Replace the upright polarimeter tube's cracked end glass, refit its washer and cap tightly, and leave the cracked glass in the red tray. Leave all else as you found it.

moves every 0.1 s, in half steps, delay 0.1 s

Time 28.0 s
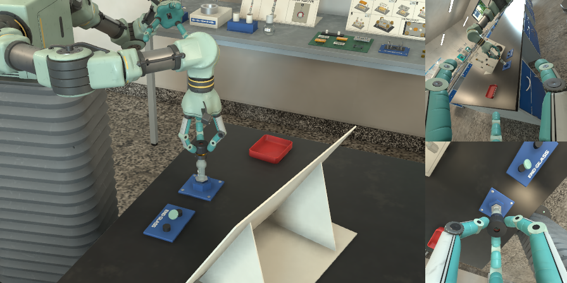C530 R493665533500600500402500519030t500477646i521512646m481511646e426606509 L469631648514519403404527492142t500582647i571459647m429459647e423667740

R496496501500354500500
R498496501500354500500
R498496499500356500500
R498496499500356500500e502490506
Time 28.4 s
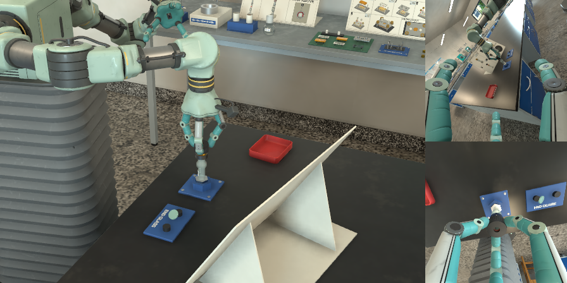C530 R493665533500600500418500443030t500477646i521512646m481511646e426602509 L469631648514519403404527492142t500582647i571459647m429459647e423667740

R498496499500356500500
R498496499500356500500
R498496501500356500500
R498496501500354500500
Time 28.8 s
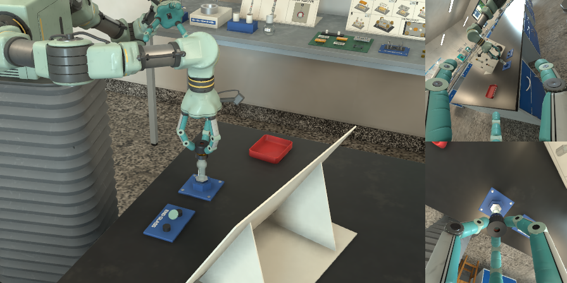C530 R493664533500600500483500401030t500477646i521512646m481511646e426601510 L469631648514519403404527492142t500582647i571459647m429459647e423667740

R498496501500354500500
R496496501500354500500
R496496501500356500500
R496496501500380500500t500506498i492495497m508496497
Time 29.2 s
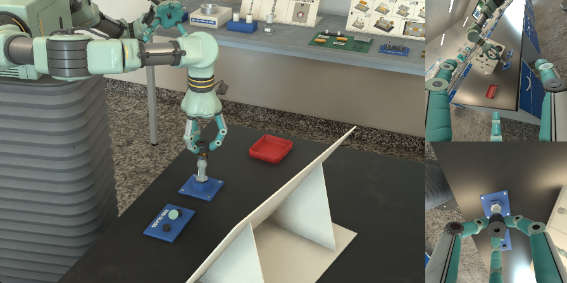C530 R493664533500600500559500419030t500477646i521512646m481511646e426598510 L469631648514519403404527492142t500582647i571459647m429459647e423667740

R498496501500422500500t500501500i499500500m501500500
R498496499500486500500t500498500i501501500m499501500
R498498499500554500500t500497500i502501500m498501500
R498498499499604498500t500496499i503501499m497502499
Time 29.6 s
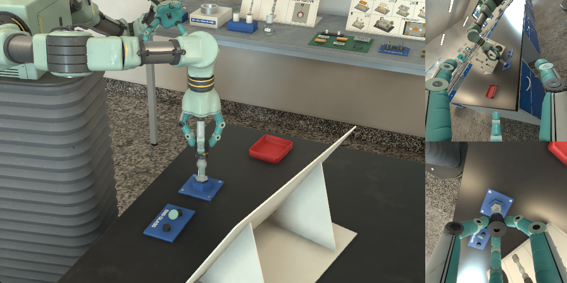C530 R493664533500600499585500447034t500475646i523514647m479512647e426598510 L469631648514519403404527492142t500582647i571459647m429459647e423667740

R498498501499632498500i503502500
R496498501499640498500t500498500i502501500m497501500
R496498501502642499500t500498500m497502500
R496498499502644499500
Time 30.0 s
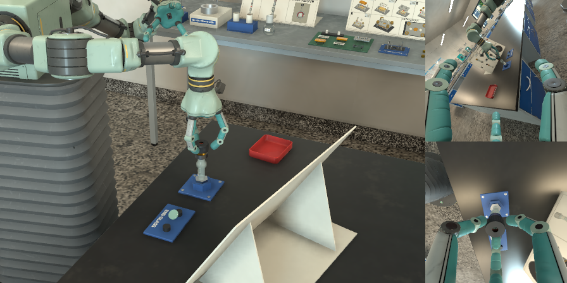C530 R493664533500600499531499405040t500472646i525515646m477513646e426599510 L469631648514519403404527492142t500582647i571459647m429459647e423667740

R498498499500644500500t500498500i501500500m498502500e506526500
R498498499500646500500
R498498501500644500500t500499501
R498498499499644498500
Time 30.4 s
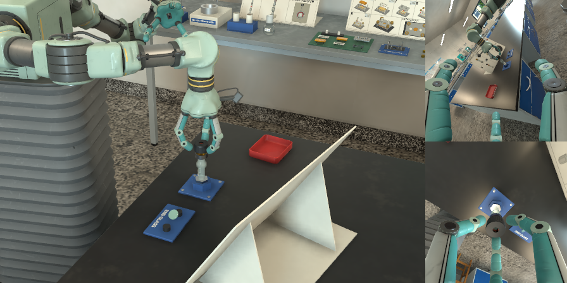C530 R493664533500600500454500411044t500470646i526515646m474515646e426603509 L469631648514519403404527492142t500582647i571459647m429459647e423667740

R498498501500644500500
R496498499500644500500
R498496501500644500500
R496498501500644500500
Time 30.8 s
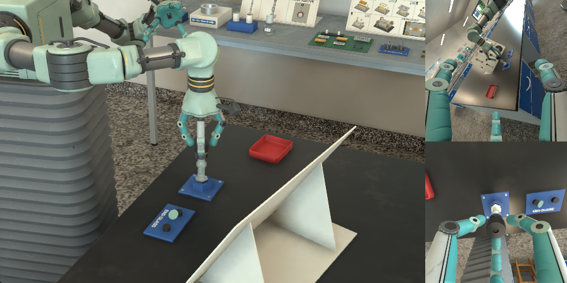C530 R493664533500600500405500470044t500470647i526515646m474515646e426605509 L469631648514519403404527492142t500582647i571459647m429459647e423667740

R498498501500644500500
R498498501500644500500
R498498501500644500500
R498496499500644500500
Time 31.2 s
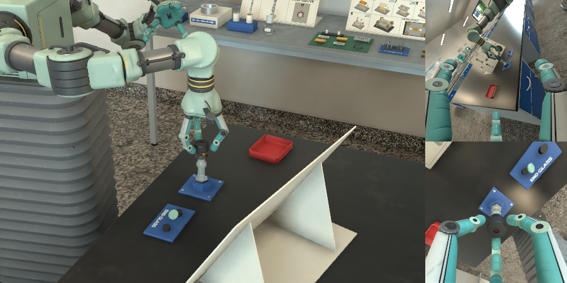C530 R493664533500600500412500547044t500470647i526515646m474515646e426608509 L469631648514519403404527492142t500582647i571459647m429459647e423667740

R496496501500644500500
R496498499500644500500
R496498501500644500500
R498498501500644500500
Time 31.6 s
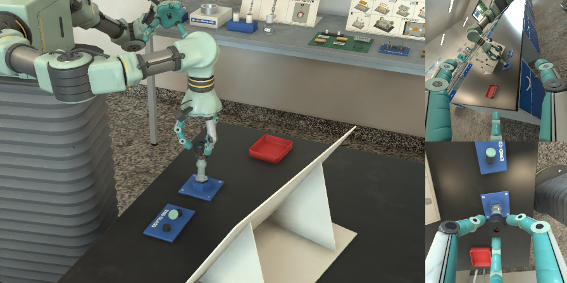C530 R493664533500600500471500596044t500470647i526515646m474515646e426611508 L469631648514519403404527492142t500582647i571459647m429459647e423667740

R498498501500646500500
R498498501500644500500
R498498499500644500500
R498498499500644500500
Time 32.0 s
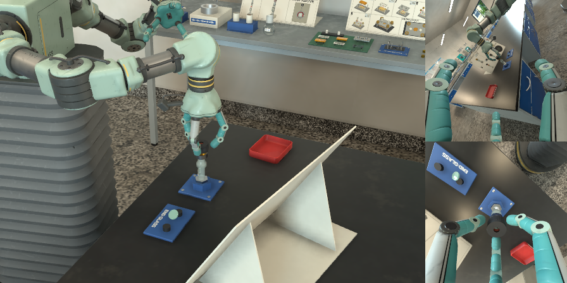C530 R493664533500600500548500588044t500470647i526515646m474515646e427615509 L469631648514519403404527492142t500582647i571459647m429459647e423667740

R498498499500644500500e509532510
R498498501500622500500t500505500i496498500m503498500
R496498501500580500500
R498496501500540500500t500506500m503498501
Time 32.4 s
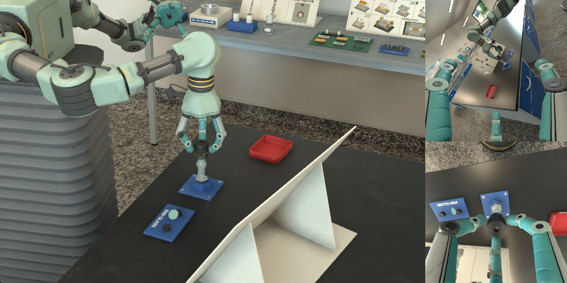C530 R493664533500600500595500532041t500472647i525514646m475514646e427619509 L469631648514519403404527492142t500582647i571459647m429459647e424668740

Rt500505500i496498500m504498500
Rt500505500i496498500m504498500
Rt500501500i499499500m505497500
Ri501500500m502499500
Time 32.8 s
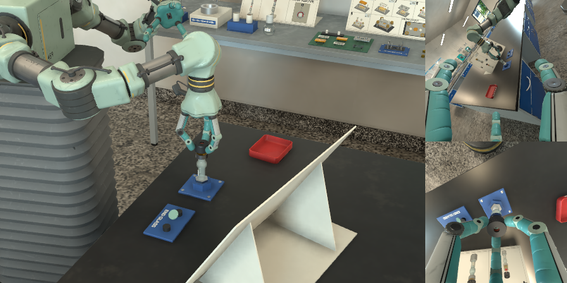C530 R493664533500600500598500521032t500477647i522513647m479512647e427619509 L469631648514519403404527492142t500582647i571459647m429459647e424668740

Rt500506497i493496497m506496497
Rt500512495i487493494m510494494
R496498501500492500500m510494495
R496498501500456500500i488493495
R496496499500414500500
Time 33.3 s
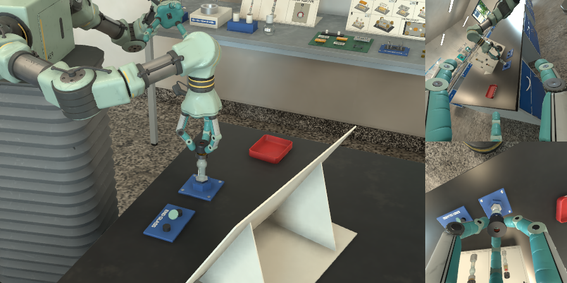C530 R493664533500600500597500524030t500478646i521513646m480511646e427619509 L469631648514519403404527492142t500582647i571459647m429459647e424668740

R498496499500378500500i489492495m511494495
R498496499500362500500
R498496501500358500500i489491495m512494495
R498496501500356500500t500512496i487490494m513493494
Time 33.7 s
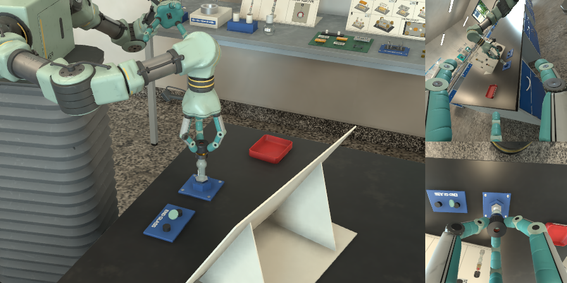C530 R493664533500600500565500576030t500478646i520513646m480511646e427615509 L469631648514519403404527492142t500582647i571459647m429459647e424668740

R498496501500356500500t500513495i485490493m515492493
R498496501500356500500t500514494i485489492m516492492
R496496501500356500500
R496496501500356500500
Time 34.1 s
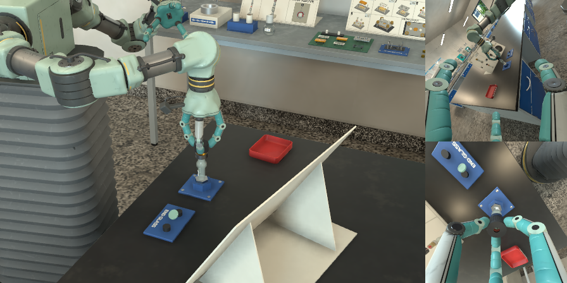C530 R493664533500600499491500600029t500478647i520512646m480511646e427611509 L469631648514519403404527492142t500582647i571459647m429459647e424668740

R496496501500354500500
R498496499500354500500
R498496499500354500500
R498496499500356500500
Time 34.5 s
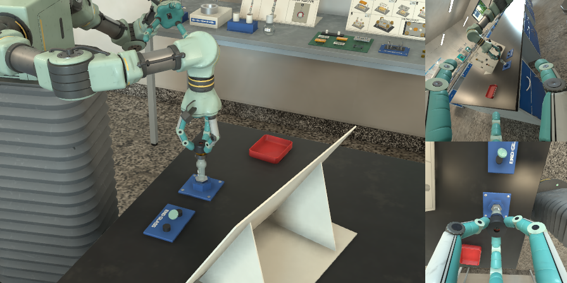C530 R493664533500600499422500563029t500478646i520512646m480511646e426607509 L469631648514519403404527492142t500582647i571459647m429459647e424668740

R498496501500356500500
R496496501500356500500
R496496501500354500500
R496496499500354500500
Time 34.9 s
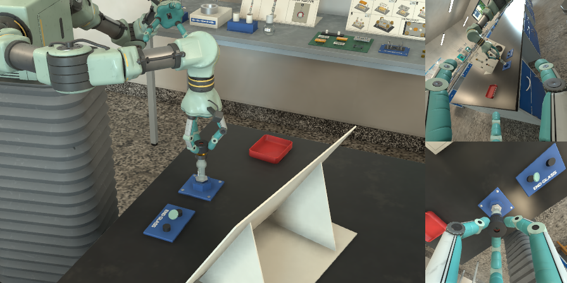C530 R493664533500600499401500489029t500479646i520512646m481511646e426604509 L469631648514519403404527492142t500582647i571459647m429459647e424668740

R498496499500356500500
R498496499500356500500
R498496499500356500500
R498496499500354500500
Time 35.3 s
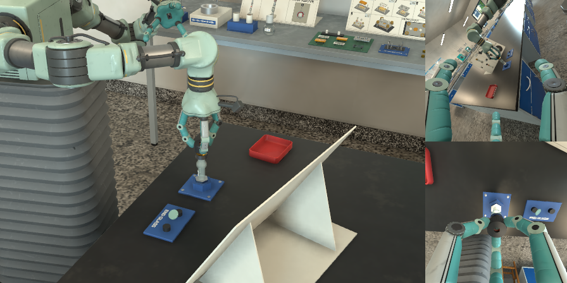C530 R493664533500600500438500421029t500479646i520512646m480511646e426601509 L469631648514519403404527492142t500582647i571459647m429459647e424668740

R498496501500354500500
R498496501500356500500
R498496501500356500500
R498496501500356500500
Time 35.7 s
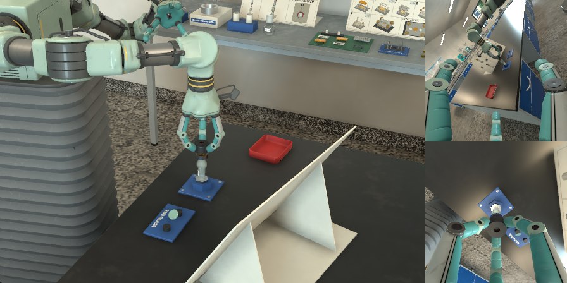C530 R493664533500600500513500401029t500479646i520512646m481511646e426599510 L469631648514519403404527492142t500582647i571459647m429459647e424668740

R496498501500354500500
R496496499498362501500
R496494499500398500500
R498492501
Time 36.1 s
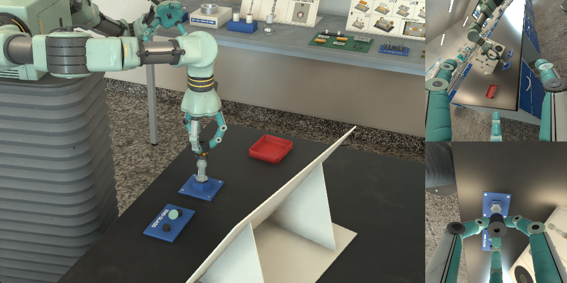C530 R492664533500600500579500438029t500479646i521512646m481512646e426597510 L469631648514519403404527492142t500582647i571459647m429459647e424668740

R498488501
R498486501500494500500t500511495i487490493m513493494
Rt500509496i489492495m510495496
hold
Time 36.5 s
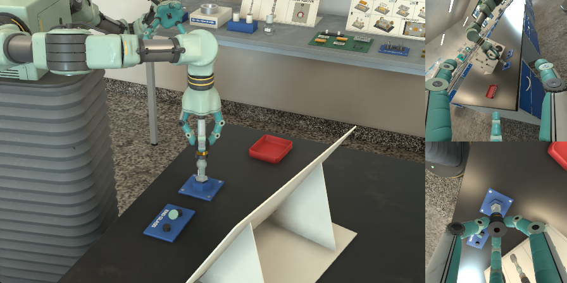C530 R493663533500600500588500452030t500478646i521512646m481512646e426596511 L469631648514519403404527492142t500582647i571459647m429459647e424668740

hold
hold
R498482501
R500470508
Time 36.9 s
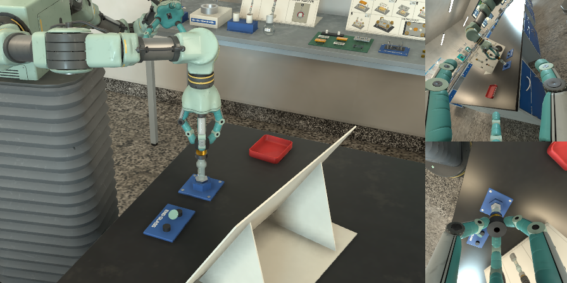C530 R493662533500600500588500452030t500478646i521512646m481512646e425596511 L469631648514519403404527492142t500582647i571459647m429459647e424668740

R511462536500496500500
R522470569500494500500
R534492596500490500500
R539518607500490500500
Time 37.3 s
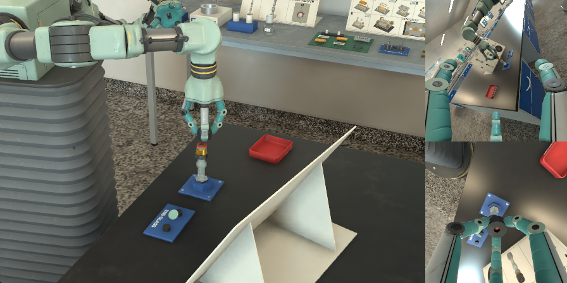C530 R496657541500600500589500455030t500478646i521512646m481512646e429593516 L469631648514519403404527492142t500582647i571459647m429459647e424668740

R533556592500488500500
R524584568500488500500
R512600540499490498500
R507602523499490498500
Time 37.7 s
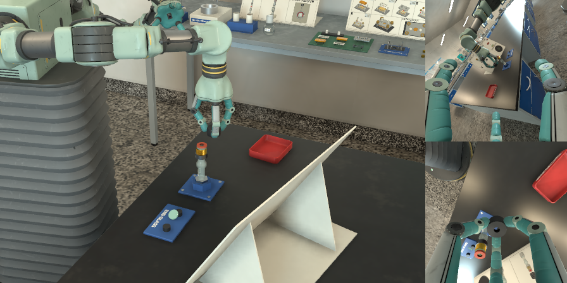C530 R501668554500600499592500460030t500478646i521512646m481512646e437600524 L469631648514519403404527492142t500582647i571459647m429459647e424668740

R502594514501492498500
R501586510502492499500
R500574506502494499500
R499564504500494500500
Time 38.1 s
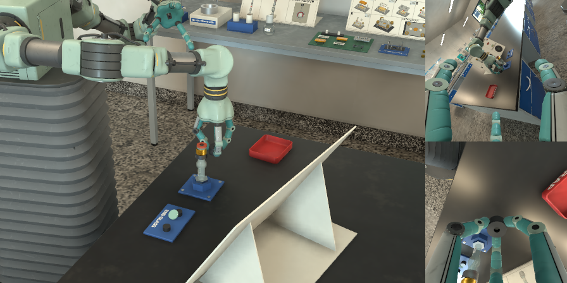C530 R501683556500600500593500464030t500478646i521512646m481512646e439609526 L469631648514519403404527492142t500582647i571459647m429459647e424668740

R498552501
R498542499e506538507
R498530499499498498500
R498520499t500507497i491494496m507495497
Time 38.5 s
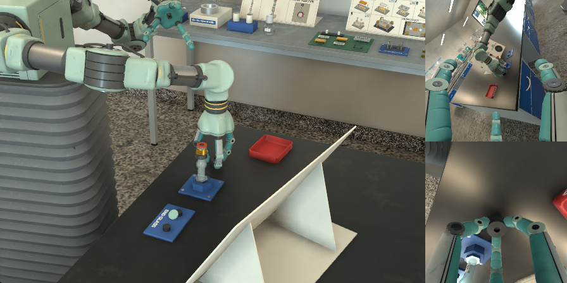C530 R501691557500600500594500466030t500478646i521512646m481512646e440614526 L469631648514519403404527492142t500582647i571459647m429459647e424667740

R498510499t500502499i497498499m503498499
Rt500499500i501500500m499500500
R496500499500502500500t500498500i502501500m498502500
Rt500497500i503502500m497502500
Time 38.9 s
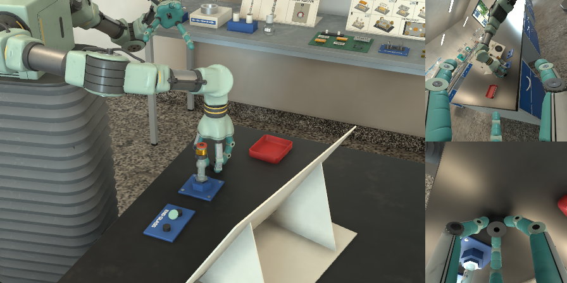C530 R502693556500600500594499466033t500476647i522513646m479512646e440615526 L469631648514519403404527492142t500582647i571459647m429459647e423667740

Rt500496500i504502500m497502500
Rt500492500i507504500m494504500
Rt500493500i505503500m494503500
Ri503502500
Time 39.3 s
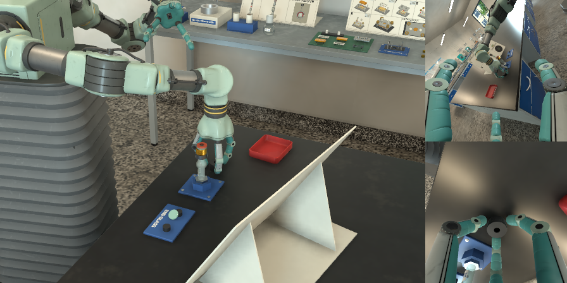C530 R501693556500600500594500466046t500469647i528516646m474516646e440615526 L469631648514519403404527492142t500582647i571459647m429459647e423667740

hold
R498490501
R498476501
R498448499t500505500i496498500m504498500
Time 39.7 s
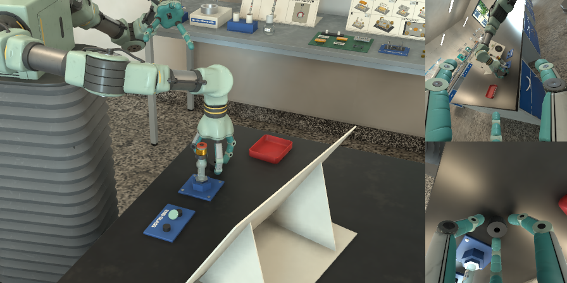C530 R501692556500600499594500466050t500467647i529516646m472516646e440615526 L469631648514519403404527492142t500582647i571459647m429459647e423667740

R497418497500504500500
R496388493500508500500t500505500i496498500
R493368490500512500500t500501500i499499500m501499500
R487360477500512500500t500504499i495497499m504497499
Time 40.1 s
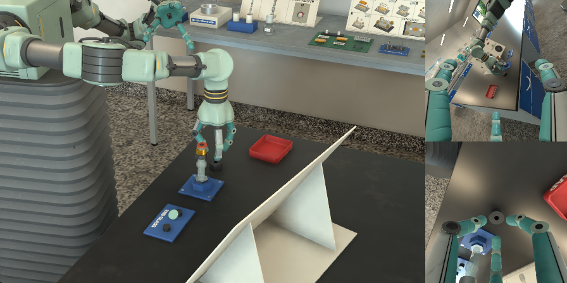C530 R501677556500600499593499463041t500472647i525514646m475515646e439605525 L469631648514519403404527492142t500582647i571459647m429459647e423667740

R480362460502512499500t500501500i498499500m502499500
R471386437502512501500t500504499i495497499m505497499
R463420417501512502500t500500501i500500501m500500501
R461456407501512502500
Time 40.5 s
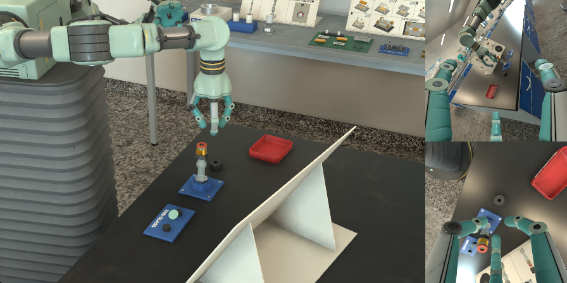C530 R498658548500600500590500456033t500475646i521512646m479512646e433594520 L469631648514519403404527492142t500582647i571459647m429459647e423667740

R464482411500510500500
R471496427t500499500
R477500448
R485500469
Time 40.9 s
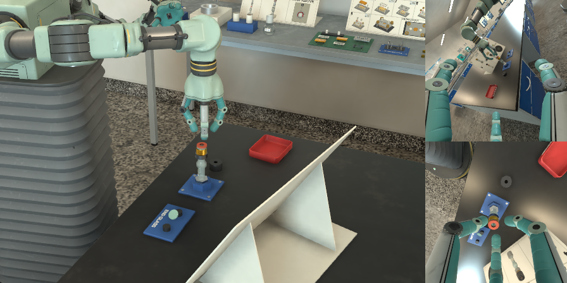C530 R493656535500600500588500452036t500474647i523513647m478513647e426593512 L469631648514519403404527492142t500582647i571459647m429459647e424667740

R491498484
hold
hold
hold
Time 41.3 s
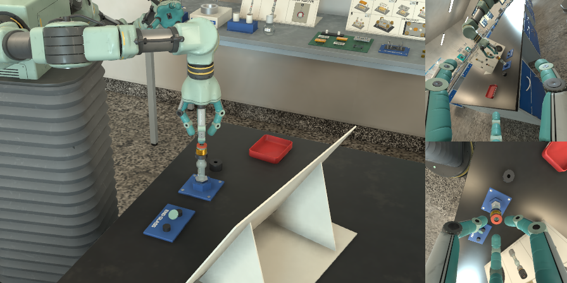C530 R493657533500600500588500452036t500474647i523513647m477513647e425593511 L469631648514519403404527492142t500582647i571459647m429459647e424667740

R498506501
R498516501
R499524502
R498528501
R498526501
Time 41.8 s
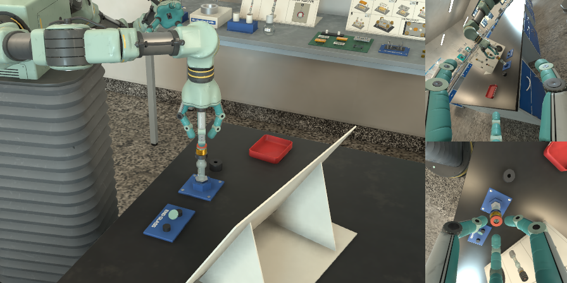C530 R493660533500600500588500452036t500474647i523513647m477513647e425595511 L469631648514519403404527492142t500582647i571459647m429459647e424667740

R498522501t500505500i496498500m504498500
R498514501i495497500m505497500
R498508501t500506500i495497500
R498504501t500506500i495497500m505497500
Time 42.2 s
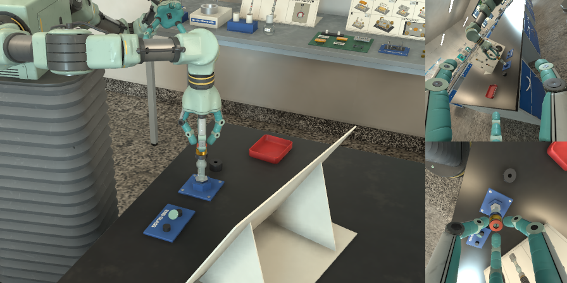C530 R493663533500600500588500452027t500478647i519511647m481511647e426597511 L469631648514519403404527492142t500582647i571459647m429459647e424667740

Rt500505500i495497500m505497500
Rt500506500i495497500m505497500
Rt500502499i497498499m503498499
Rt500504498i494497497m505497497
hold
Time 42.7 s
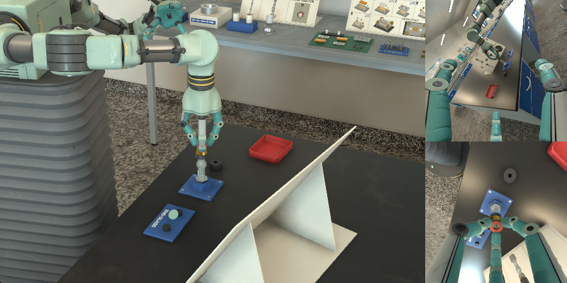C530 R493663533500600500588500452021t500482647i516509648m484509648e426597511 L469631648514519403404527492142t500582647i571459647m429459647e424667740

R498492501i495497497
R496480499
R489466484500502500500
R478458461500508500500
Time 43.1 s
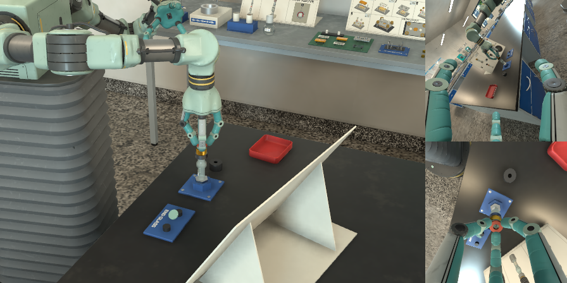C530 R493662533500600500588500452021t500482647i516509647m484509647e425596511 L469631648514519403404527492142t500582647i571459647m429459647e424667740

R463462430500512500500
R451478402500518500500
R444504387500520500500
R443530383500522500500
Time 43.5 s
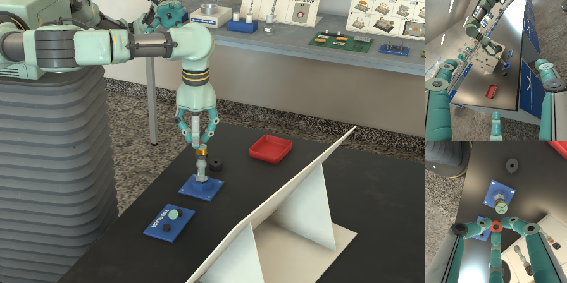C530 R488657522500600500585500447021t500482647i516509647m484509647e417594504 L469631648514519403404527492142t500582647i571459647m429459647e424667740

R445554389500522500500
R449574396500522500500
R454582407500522500500
R459580416498520501500
